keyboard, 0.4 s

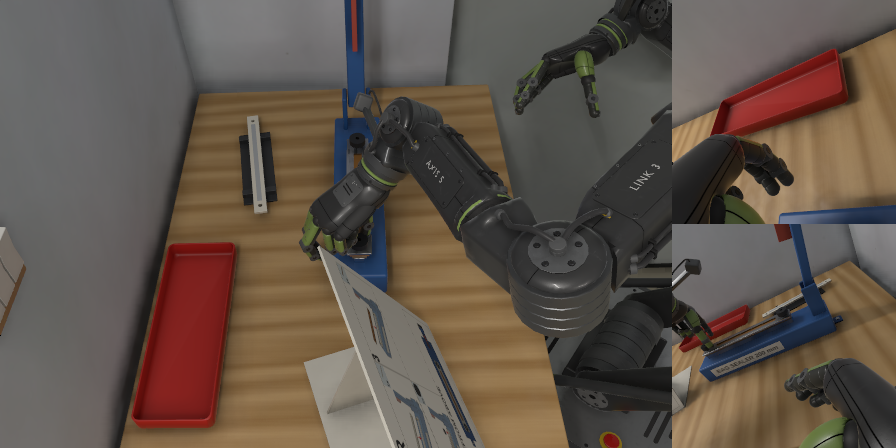R 332 706 809, -24 47 -85, -94 10 32, 96, tips 15 -12 123, 21 106 124, 4 106 125, -13 107 122, -28 104 102. L -31 750 577, 1 100 1, 91 -1 42, 61, tips 15 -6 124, 24 -82 126, 6 -82 125, -10 -40 66, -22 -39 59. Base. Camera 839, -4 78 63, 100 5 0

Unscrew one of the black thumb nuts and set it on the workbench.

R> a1 L> a15 f1 s4 e14 x11 thumb 0 -5 0 index 0 1 0
